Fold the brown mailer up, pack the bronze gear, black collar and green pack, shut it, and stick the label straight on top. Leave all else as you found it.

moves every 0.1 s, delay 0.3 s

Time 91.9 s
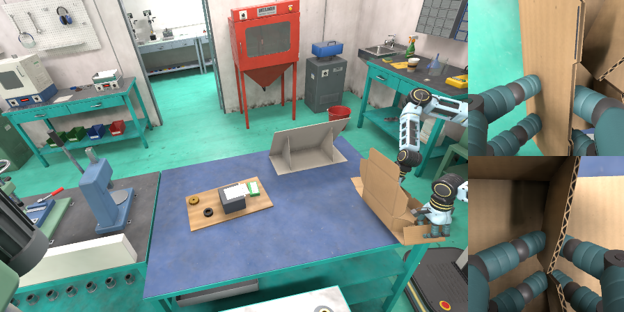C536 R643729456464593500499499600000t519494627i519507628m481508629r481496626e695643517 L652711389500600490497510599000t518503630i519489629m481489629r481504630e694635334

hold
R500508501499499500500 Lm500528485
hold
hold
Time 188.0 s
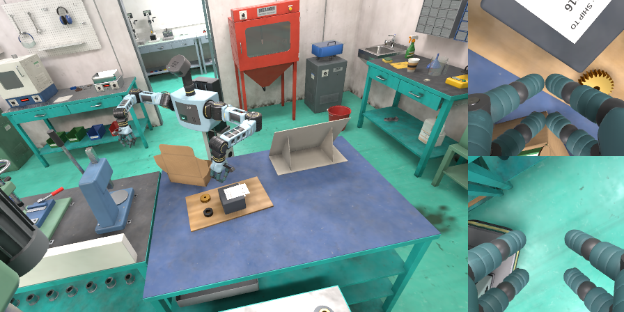C536 R291705597494598484406500535030t518477631i519522631m481523631r481477631e296653683 L454704484487599511437500422005t519510631i519489631m481490631r481510631e504659541

L482502496498497497500
L483502497498496497500
L483502497498496497500
L483502497498496497500
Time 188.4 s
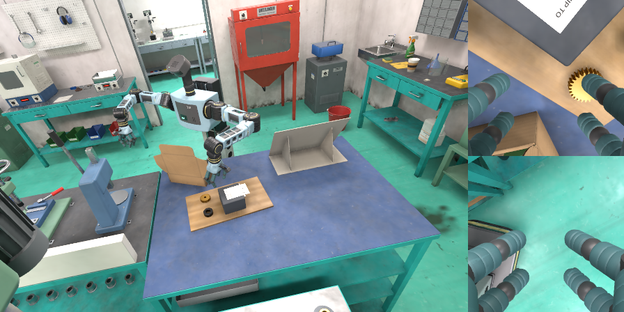C536 R291705597494598484406500535030t518477631i519522631m481523631r481477631e296653683 L449705483490599508440500420058t519537631i519463631m481463631r481537631e502658538

L483502496498497498500
L483502496498497498500
L483502496498496498500
L483502496498496497500
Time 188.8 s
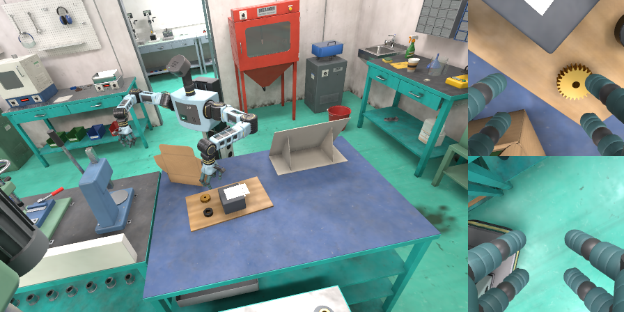C536 R291705597494598484406500535030t518477631i519522631m481523631r481477631e296653683 L443705481493600506443501418061t519538631i519461631m481462631r481538631e498658535

L483502496498496497500
L483502496498497497500
L483502496497497497500
L485502497498497497500
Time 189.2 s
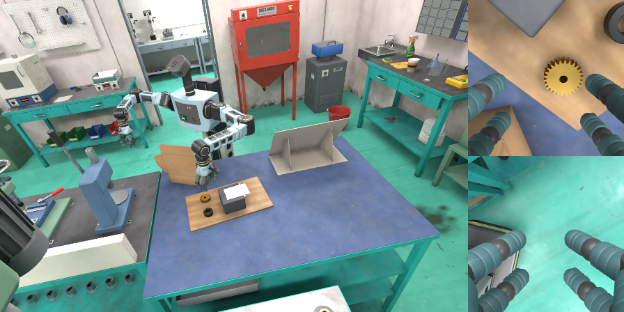C536 R291705597494598484406500535030t518477631i519522631m481523631r481477631e296654683 L437706480495600503447501415061t519538631i519461631m481462631r481538631e494657532

L488501498498497498500
L493501499
L497500500
hold
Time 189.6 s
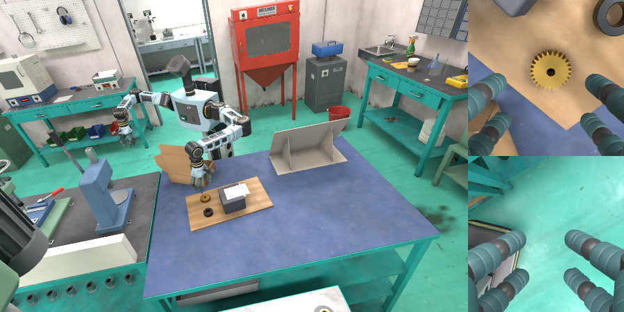C536 R291705597494598484406500535030t518477631i519522631m481523631r481477631e296654683 L431707478499600501450500413061t519538631i519461631m481462631r481538631e489657529

hold
L501518500
L502538500
L503554500500501500500
L503556501
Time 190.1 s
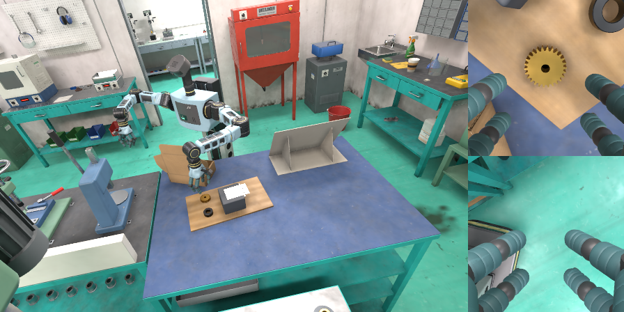C536 R291705597494598484406500535030t518477631i519522631m481523631r481477631e296654683 L429708478500600500452500412061t519538631i519461631m481462631r481538631e487657528

L502543501
L501527501
L500513501
hold
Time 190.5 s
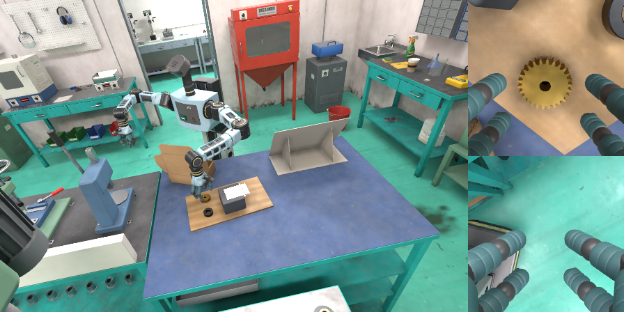C536 R291705597494598484406500535030t518477631i519522631m481523631r481477631e296654683 L430722477500600500451501413061t519539631i519461631m481461631r481538631e487661528

hold
Lt500495500i500505500m500505500r500495500
hold
Li500505500r500495500
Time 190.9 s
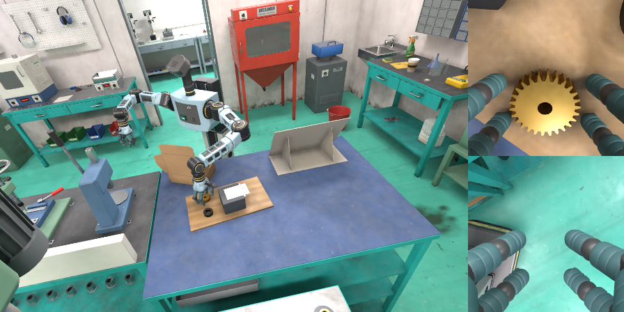C536 R291705597494598484406500535030t518477631i519522631m481523631r481477631e296654683 L430729477500600500451500413061t519538631i519461631m481461631r481538631e487663528

Lt500495500i500505500m500505500r500495500
Lt500495500i500505500m500505500r500495500
Lt500495500i500505500r500495500
Lt500495500i500505500m500505500r500495500
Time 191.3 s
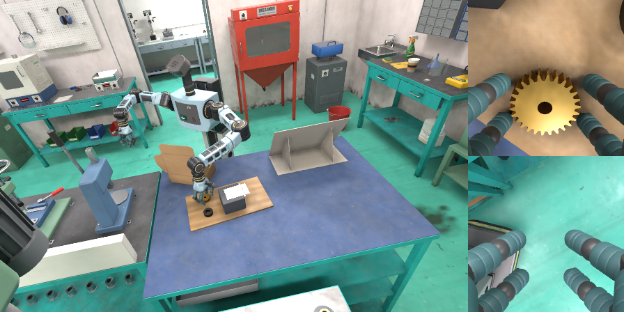C536 R291705597494598484406500535030t518477631i519522631m481523631r481477631e296654683 L430729478500600500451500413054t519536631i519465631m481463631r481534631e487663528

Lt500495500i500505500m500505500r500495500
Lt500494500i500505500r500495500
Li500499500m500505500r500495500
Lt500494500i500499500m500505500r500499500
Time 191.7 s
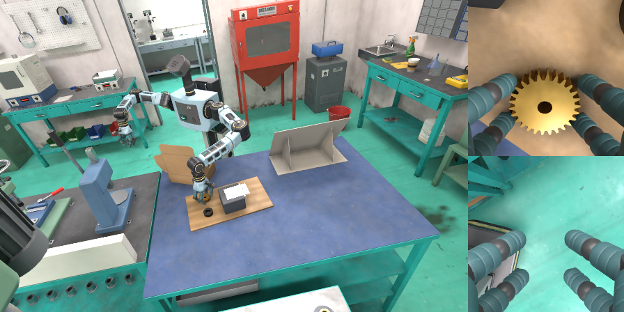C536 R291705597494598484406500535030t518477631i519522631m481523631r481477631e296654683 L430729478500600500451500413046t519532632i519470631m481465631r481529631e487663528

Lt500494500m500505500
Lt500494500m500506500
Lt500493499m500506499
Lt500498499m500506499
Lt500494498i500507498m500507498r500493498
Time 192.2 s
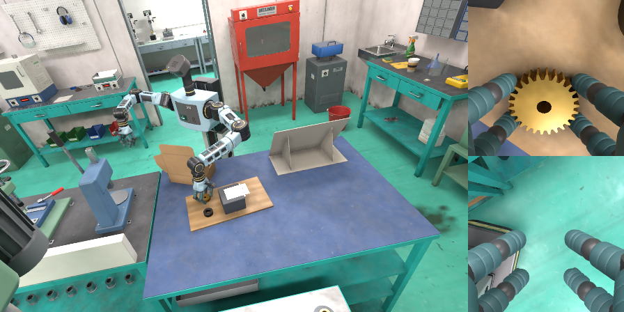C536 R291705597494598484406500535030t518477631i519522631m481523631r481477631e296653683 L430729477500600500451500413042t519527632i519469631m481470632r481527631e487663528

Lt500486496i500520495m500520495r500480494
Lt500478492i500531489m500530489r500469488
Lt500477491i500533487m500533486r500468486
Lm500533486
Lt499479492i500533487
Lm500533487
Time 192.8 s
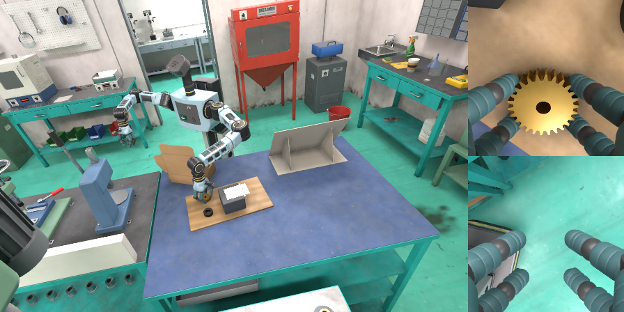C536 R291705597494598484406500535030t518477631i519522631m481523631r481477631e296654683 L430729478500600500451500413036t519524631i519472631m481472631r481523631e487663528

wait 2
Re500499500 L501478501e501491500
L502456501
L508438500
L517436500500499500500
L534448499500497500500
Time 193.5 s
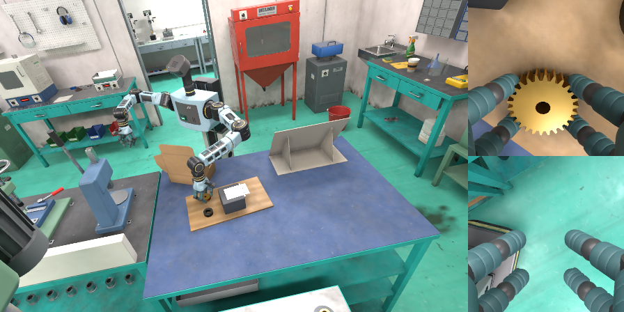C536 R291705597494598484406500535030t518477631i519522631m481523631r481477631e296654683 L430727477500600500451500413036t519523630i519472631m481473631r481523631e487662528

L548463499500495500500
L557478509500494500500
L556487523501494499500
L546492542500495499500
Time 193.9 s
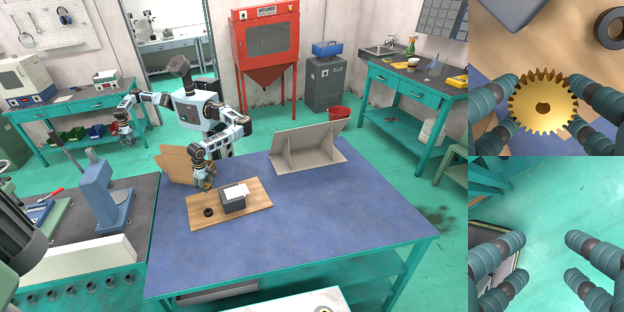C536 R291705597494598484406500535030t518477631i519522631m481523631r481477631e296653683 L436708477500600500452499412036t519523630i519472631m481473631r481523631e491657530

L534495555500496499500
L525497563500497500500
L519498566501497500500
L509499567502497500500e524511544
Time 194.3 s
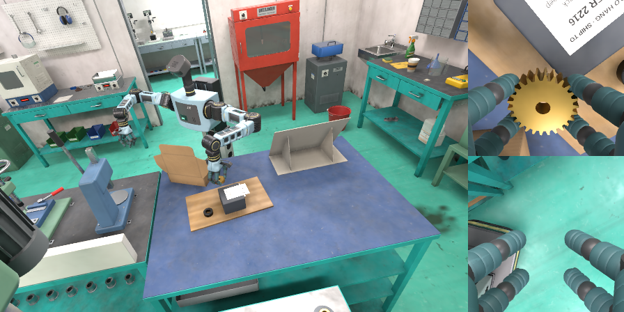C536 R291705597494598484406500535030t518477631i519522631m481523631r481477631e296653683 L454704484500600499458499409036t519523630i519472631m481473631r481523631e503658539

L497499565502496500500e517510534
L476501556e507505514
L458502544e495499491
L444503532501498500500
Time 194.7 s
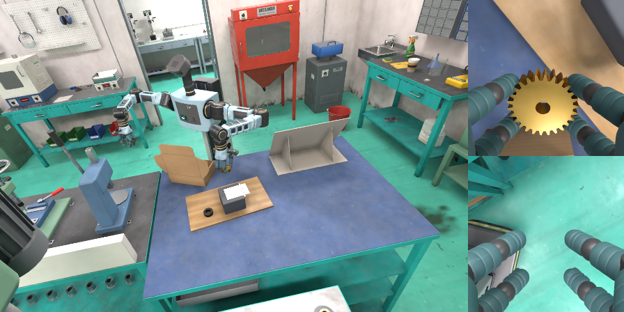C536 R291705597494598484406500535030t518477631i519522631m481523631r481477631e296653683 L460703505500600499462499408036t519523630i519472631m481473631r481523631e515661555

L438503524
L435503520t499480493
L435503520501499501500
L434502520501499501500
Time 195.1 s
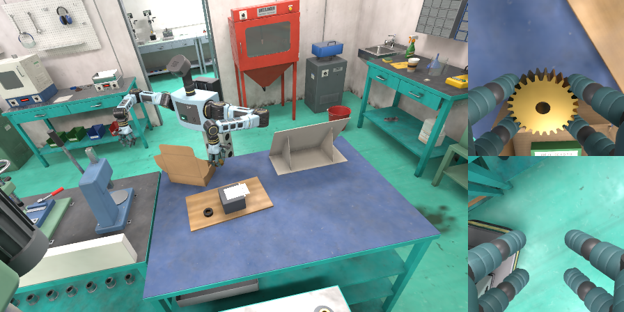C536 R291705597494598484406500535030t518477631i519522631m481523631r481477631e295653683 L447704520500600499464499407036t519523630i519472631m481473631r481523631e516662556

L434502520
L434502519500498501500e441487455
L434503519e437488460
L434503518500498501500e435488466
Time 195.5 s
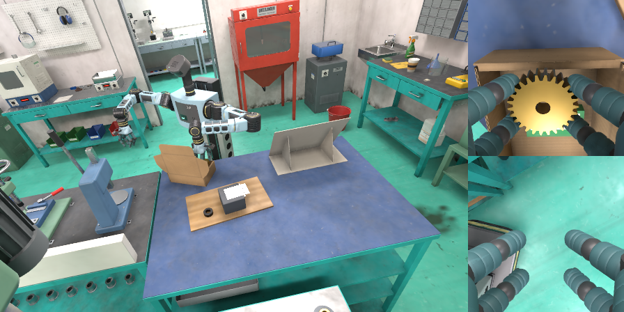C536 R291705597494598484406500535030t518477631i519522631m481523631r481477631e296653683 L426706526501600500466500406036t519523630i519472631m481473631r481523631e503658539

L436503519e434490473
L445502516e442494481
L457501513
L474500508500499502500
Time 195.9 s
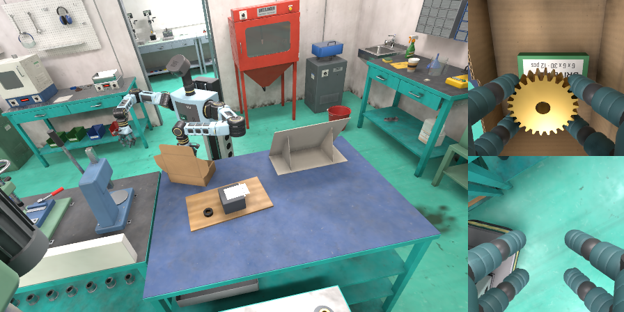C536 R291705597494598484406500535030t518477631i519522631m481523631r481477631e296653683 L404707533501600500468500405036t519523630i519472631m481473631r481523631e482654526

L488499505
hold
hold
hold
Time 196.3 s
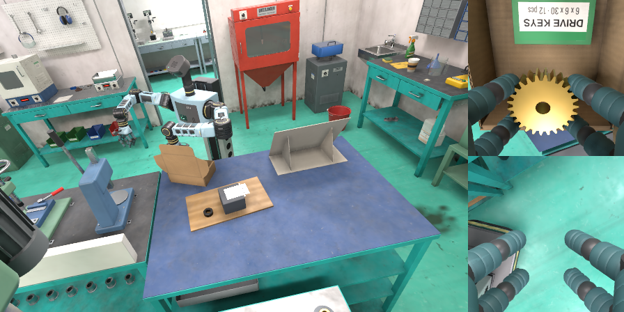C536 R290705597494598484406500535030t518477631i519522631m481523631r481477631e296654683 L390708537501600500468500405036t519523630i519472631m481473631r481523631e465653521

hold
L500512500
L500526500
L500537501
L501539501
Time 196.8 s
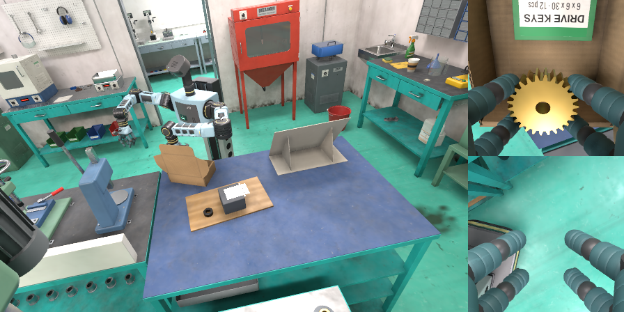C536 R291705597494598484406500535030t518477631i519522631m481523631r481477631e296654683 L390708537500600500469500405036t519523630i519472631m481473631r481523631e465653521

L501539501
L501538501
L502531501
L502522501t500485496i500526491m500526491r500477491
